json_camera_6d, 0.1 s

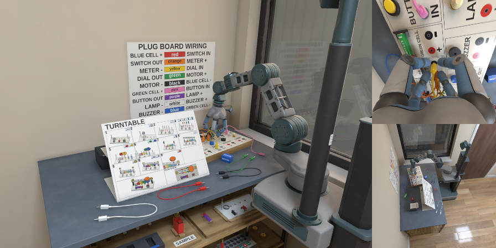R 155 51 1507, -12 94 33, -25 29 -92, 30, tips 0 -24 157, 25 0 158, 0 25 158, -25 0 157. Base. Camera 610, 2 -94 -33
{"arm": {"position": [0.155, 0.051, 1.507], "rotation": [0.959, 0.197, -0.203, -0.254, 0.288, -0.923], "gripper": 0.030, "thumb": [0.000, -0.024, 0.157], "index": [0.025, 0.000, 0.158], "middle": [0.000, 0.025, 0.158], "ring": [-0.025, 0.000, 0.157]}, "base": [0.000, 0.000, 0.000]}

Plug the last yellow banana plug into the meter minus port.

{"arm": {"position": [0.152, 0.051, 1.506], "rotation": [0.990, 0.071, -0.124, -0.140, 0.320, -0.937], "gripper": 0.030, "thumb": [0.000, -0.024, 0.157], "index": [0.025, 0.000, 0.158], "middle": [0.000, 0.025, 0.157], "ring": [-0.024, 0.000, 0.157]}, "base": [0.000, 0.000, 0.000]}
